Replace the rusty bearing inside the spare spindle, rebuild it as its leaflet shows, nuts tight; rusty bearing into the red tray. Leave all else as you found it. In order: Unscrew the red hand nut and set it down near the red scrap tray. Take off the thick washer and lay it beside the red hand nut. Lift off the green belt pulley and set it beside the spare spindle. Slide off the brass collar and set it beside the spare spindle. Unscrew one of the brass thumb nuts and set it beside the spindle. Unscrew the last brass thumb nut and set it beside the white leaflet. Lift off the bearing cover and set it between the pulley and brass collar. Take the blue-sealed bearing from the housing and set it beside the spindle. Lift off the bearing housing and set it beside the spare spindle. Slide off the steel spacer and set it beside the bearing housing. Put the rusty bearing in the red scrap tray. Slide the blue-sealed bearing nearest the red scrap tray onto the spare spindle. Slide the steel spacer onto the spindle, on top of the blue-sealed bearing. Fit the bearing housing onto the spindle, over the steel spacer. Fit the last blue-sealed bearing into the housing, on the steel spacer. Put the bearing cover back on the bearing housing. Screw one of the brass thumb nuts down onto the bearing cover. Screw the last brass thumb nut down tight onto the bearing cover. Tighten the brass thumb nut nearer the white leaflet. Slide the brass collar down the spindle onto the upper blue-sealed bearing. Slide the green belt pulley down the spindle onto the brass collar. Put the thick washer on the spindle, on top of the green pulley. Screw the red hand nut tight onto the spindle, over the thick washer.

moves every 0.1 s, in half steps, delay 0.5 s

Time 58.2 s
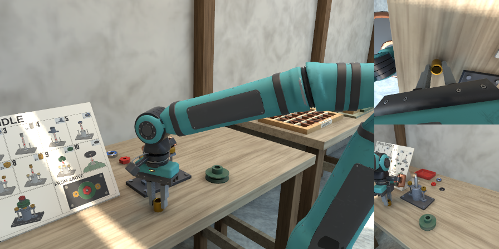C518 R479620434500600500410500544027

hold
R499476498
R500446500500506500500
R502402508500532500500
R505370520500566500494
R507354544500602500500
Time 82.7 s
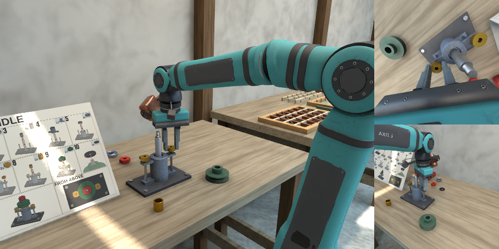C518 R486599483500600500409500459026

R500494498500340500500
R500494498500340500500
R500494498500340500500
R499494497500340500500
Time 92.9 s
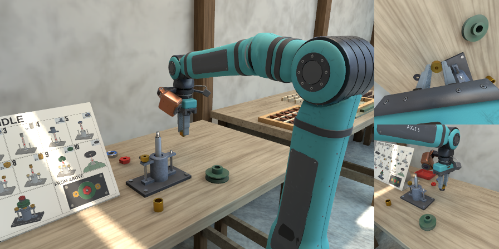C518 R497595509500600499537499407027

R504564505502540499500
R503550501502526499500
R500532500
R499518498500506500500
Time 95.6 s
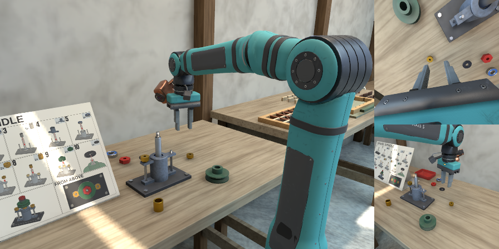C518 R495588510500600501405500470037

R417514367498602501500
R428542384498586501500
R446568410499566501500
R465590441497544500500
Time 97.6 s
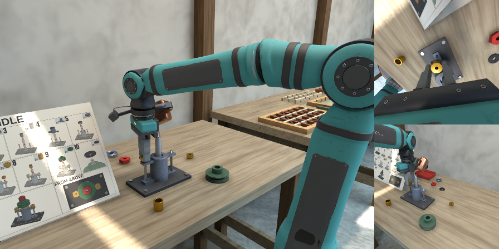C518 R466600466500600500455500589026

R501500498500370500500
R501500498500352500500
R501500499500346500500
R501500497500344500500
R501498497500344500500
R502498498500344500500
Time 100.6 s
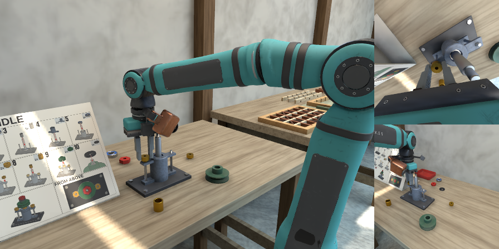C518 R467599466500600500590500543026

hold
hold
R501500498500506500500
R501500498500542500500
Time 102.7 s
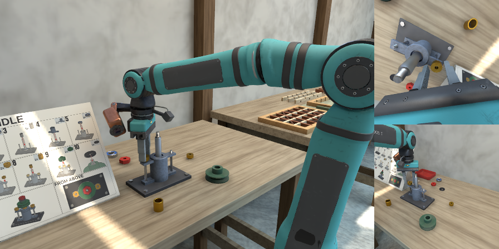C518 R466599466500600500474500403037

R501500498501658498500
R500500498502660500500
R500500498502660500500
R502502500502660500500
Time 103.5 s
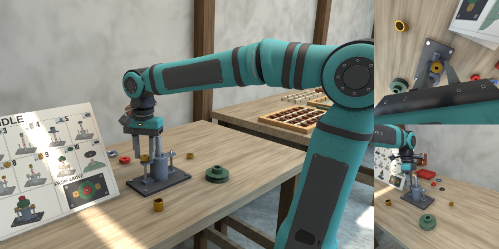C518 R467599466500600500406500535037

R501500498500582500463
hold
hold
hold
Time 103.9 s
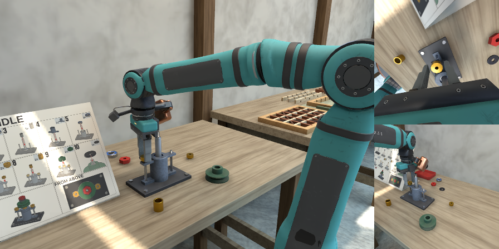C518 R467599466500600500462500593037

R502500498500498500500
R502500498500466500500
R502500498500420500500
R502500498500378498500
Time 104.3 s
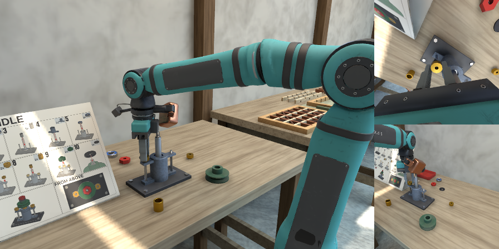C518 R467599466500600500507500600026

R502500498500354498500
R500500498500344500500
R501500498500342500500
R501500498500340500500
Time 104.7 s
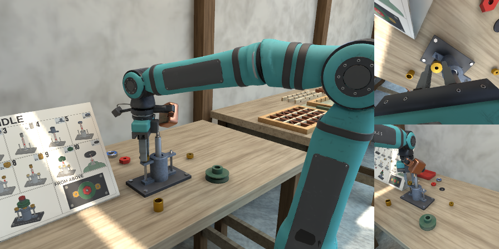C518 R467599466500600500501500600026

R501500499500340500500
R501498497500340500500
R501498497500342500500
R502498498500342500500
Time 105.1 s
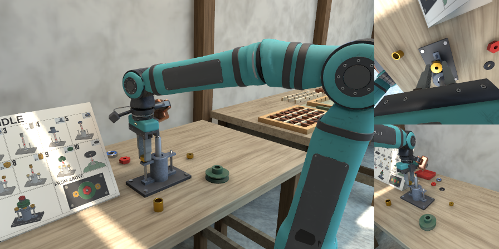C518 R467599466500600501434500575026

R500498498500342500500
R501496498500340500500
R501496498500340500500
R501496498500340500500
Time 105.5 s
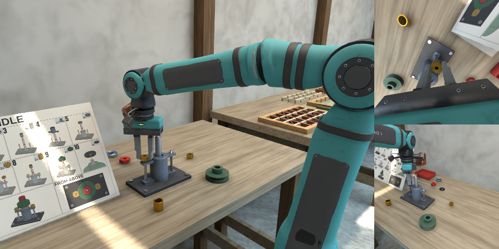C518 R467599466500600501400500502026

R500496497500340500500
R501496497500342500500
R500496498500342500500
R500496498500342500500
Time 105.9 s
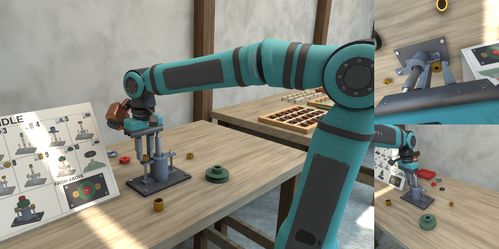C518 R467599466499600500431500428026

R500496498500340500500
R501496498500340500500
R501496498500340500500
R500496497500340500500
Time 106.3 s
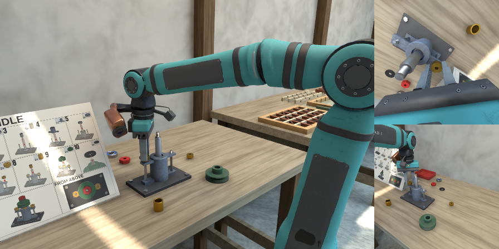C518 R467599466499600500507500400026

R501496497500340500500
R501496497500340500500
R502496498500366500500
R500496498500410500500
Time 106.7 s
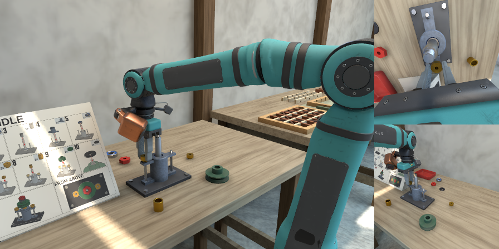C518 R467599466500600499578500438026

hold
hold
hold
hold
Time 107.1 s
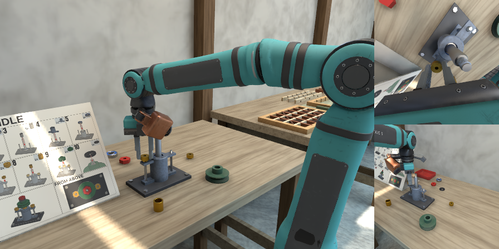C518 R467599466500600500599500516026

hold
R502496496500500500511
hold
hold
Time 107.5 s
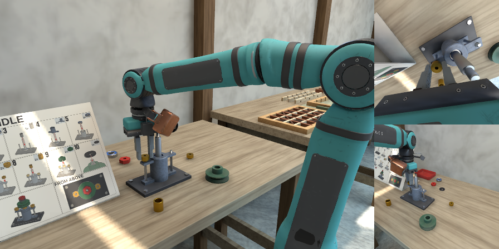C518 R467599466500600500590500544026

hold
R500502500500526500500
R500502500500570500500
R500502500500614500500
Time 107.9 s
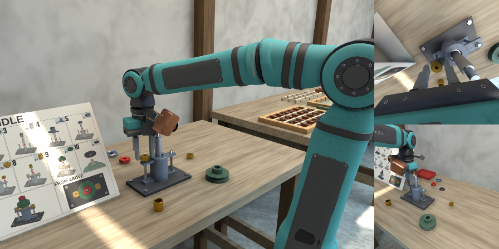C518 R467599466500600500590500544037

R501500498500642500500
R502500498500652500500
R502500498500656500500
R502500500500658502500
R502502499501660502500
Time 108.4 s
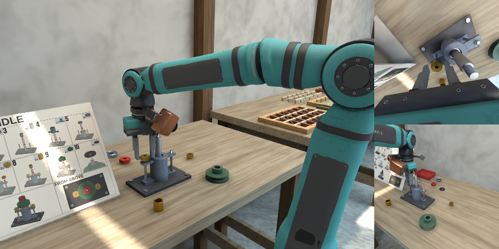C518 R467599466501600500594500535037

R502502499501660502500
R501502499500660500500
R501500498500658500500
R501500498500658500500
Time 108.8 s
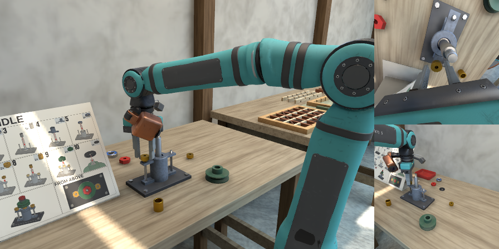C518 R467599466501600499592499461037

R500500500502658500500
R500500500502660500500
R500502500502660499500
R502502499500660500500
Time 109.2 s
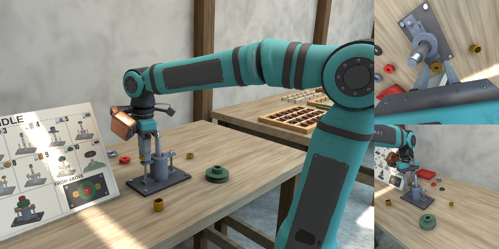C518 R467599466500600500533500406037

R502502499501658502500
R501500498502658501500
R501500498502658501500
R500500498500660500500
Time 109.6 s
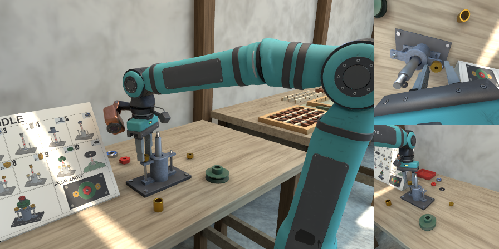C518 R467599466500600500453500412037

R502500498500660500500
R502500498500660500500
R502502499500658500500
R502502499499658498500
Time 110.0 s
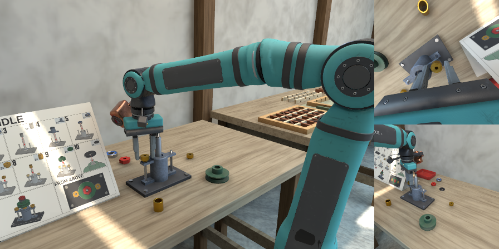C518 R467599466500600500403500475037

R501502499499658499500
R501500498498642499500
R501500498501600498500
R500500500500556498463
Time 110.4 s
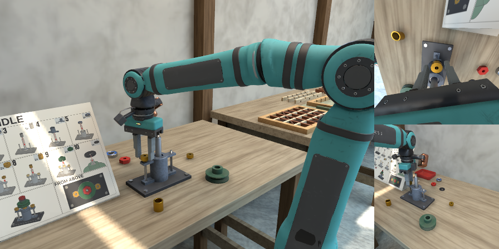C518 R467599466500600500417500555037

hold
hold
hold
R502500498500482500500
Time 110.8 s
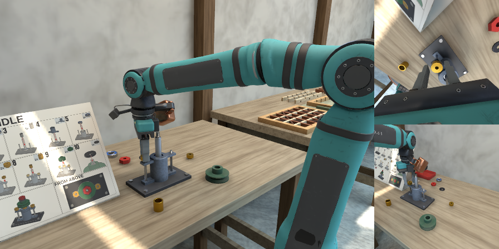C518 R467599466500600500483500599037

R502500498500440500500
R502500498500396500500
R500500498500364500500
R500500498500348500500
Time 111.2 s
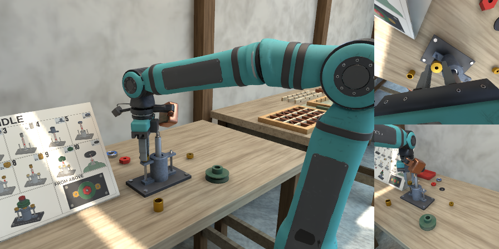C518 R467599466501600500507500600026

R501500498499342502500
R501500498499340502500
R501500499499340501500
R500500497500342500500
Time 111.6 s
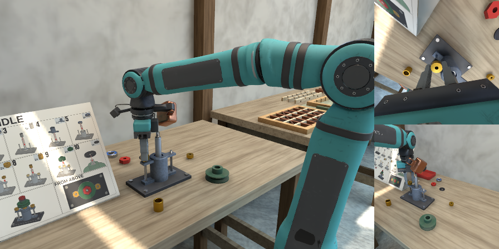C518 R467599466501600500486500599026

R501498497500342500500
R502498498500342500500
R500498498500340500500
R500498498500340500500
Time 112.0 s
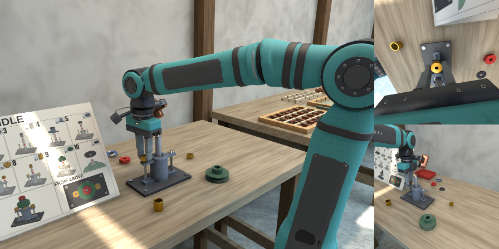C518 R467599466500600500419500559026

R501496498500340500500
R501496498500340500500
R500496497500342500500
R501496497500342500500
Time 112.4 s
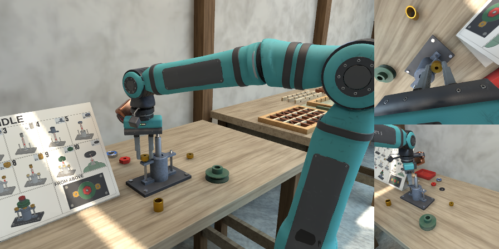C518 R467599466500600501402500480026

R501496497500342500500
R502496498500340500500
R500496498500340500500
R501496498500340500500
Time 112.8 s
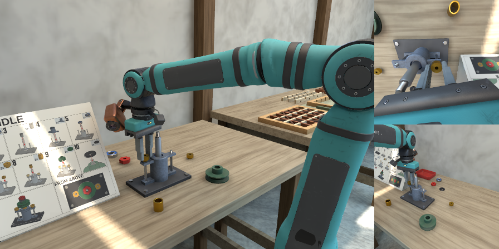C518 R467599466500600500449500414026

R501496498500340500500
R501496498500340500500
R500496497500342500500
R501496497500342500500
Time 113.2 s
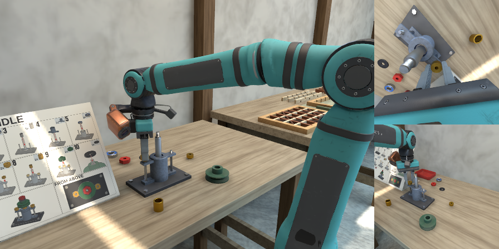C518 R467599466499600500529500404026

R502496498500352500500
R500496498500392500500
R500496498500436500500
hold
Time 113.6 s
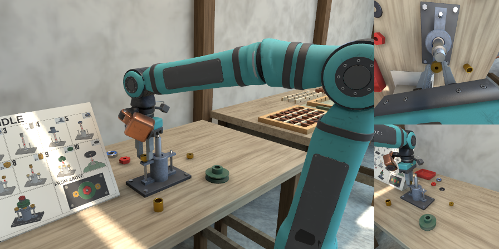C518 R467599466500600500590500457026

hold
hold
hold
R501496498500500500511
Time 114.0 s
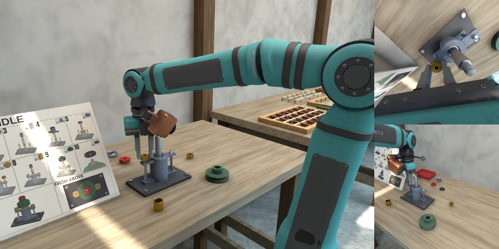C518 R467599466500600499595500533026

hold
hold
hold
R501502498500512500500
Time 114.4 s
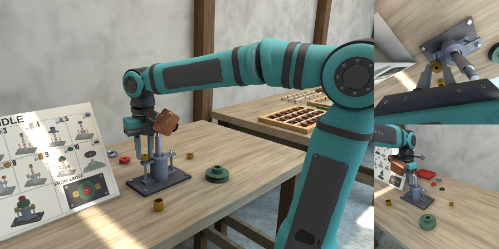C518 R467599466500600500590500544026

R501502498500552500500
R501502498500596500500
R501500498500632500500
R502500499500650500500
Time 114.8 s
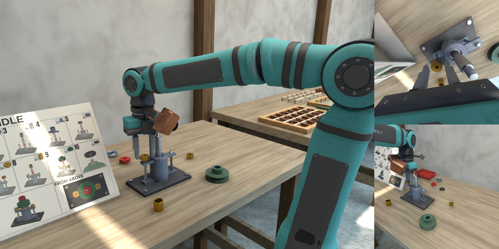C518 R467598466500600500590500544037

R502500498500656500500
R502502500500658500500
R500502500500658500500
R500502500500658500500
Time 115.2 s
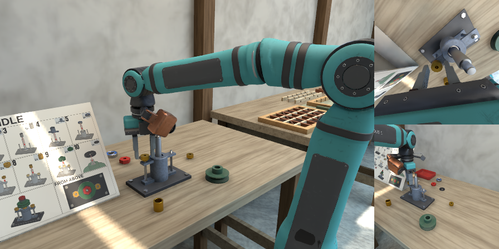C518 R466598466500600500598500518037

R501500499500660500500
R501500498502660501500
R501500498502660501500
R500500498502658500500
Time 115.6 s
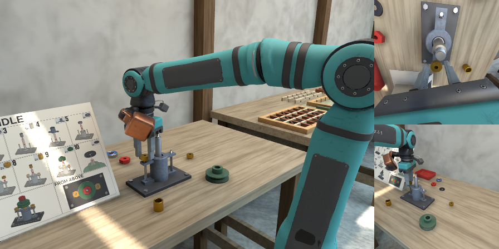C518 R467598466500600500581500441037

R502502498500658500500
R502502500500658500500
R502502499501660502500
R502500499501660502500
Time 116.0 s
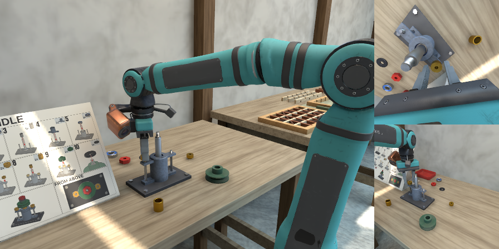C518 R467598466500600500511500401037

R501500499503660500500
R501500498501658498500
R501500498501658498500
R500500498500658500500
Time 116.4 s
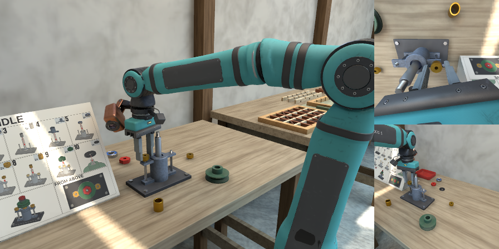C518 R467599466500600500434500425037

R500502500500660500500
R502502499500660500500
R502502499500660500500
R502500499502658499500
